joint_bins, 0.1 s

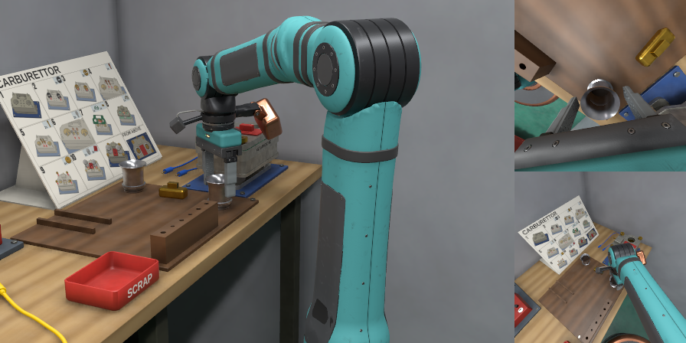R joints 10 -10 115 0 74 83, 543 -83 48, 0 0 -100, 100 -4 0, 80. Camera -736 673 539, 80 -53 -30, -55 -83 0

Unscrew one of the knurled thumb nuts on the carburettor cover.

128 127 124 128 133 130 186
